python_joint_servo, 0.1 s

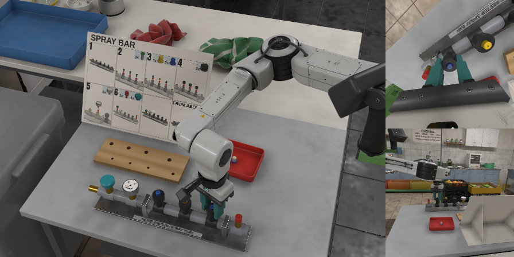R joints 29 83 -98 99 -98 83 4, 752 171 98, 0 0 -100, 92 -39 0, 31. Torso joints 438. Base. Camera 538 836 1102, 25 -65 -71, -94 -33 -3
arm.servo_j([0.504, 1.451, -1.719, 1.722, -1.717, 1.444, 0.061])
arm.gripper.move(0.031)
torso.move(0.438)
base.move(0.000, 0.000, 0.000)

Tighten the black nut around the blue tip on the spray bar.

arm.servo_j([0.510, 1.424, -1.694, 1.716, -1.732, 1.467, 0.563])
arm.gripper.move(0.020)
